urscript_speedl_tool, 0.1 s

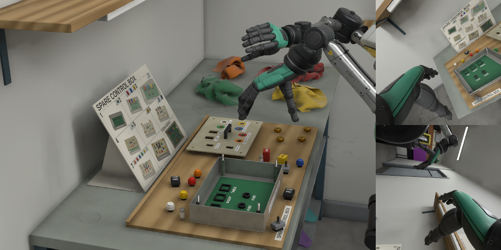R 153 483 1664, -93 31 -19, 1 -51 -86, 96, tips 15 -12 123, 21 106 124, 4 106 125, -13 107 122, -28 104 102. L 181 541 1355, 0 100 0, 95 0 -31, 96, tips 15 12 123, 21 -106 124, 4 -106 125, -13 -107 122, -28 -104 102. Base. Camera 898, -1 38 92, 100 2 0

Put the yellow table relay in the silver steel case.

speedl(in_tool([0.188, -0.222, 0.063, 0.90, 0.59, 0.18]), a=5) # right
rq_move(0) # right
set_thumb([0.000, 0.000, 0.000]) # right
set_index([0.000, 0.000, 0.000]) # right
set_middle([0.000, 0.000, 0.000]) # right
set_ring([0.000, 0.000, 0.000]) # right
set_little([0.000, 0.000, 0.000]) # right
speedl(in_tool([0.000, 0.000, 0.000, 0.00, 0.00, 0.00]), a=5) # left
rq_move(0) # left
set_thumb([0.000, 0.000, 0.000]) # left
set_index([0.000, 0.000, 0.000]) # left
set_middle([0.000, 0.000, 0.000]) # left
set_ring([0.000, 0.000, 0.000]) # left
set_little([0.000, 0.000, 0.000]) # left
set_base([0.000, 0.000, 0.00])
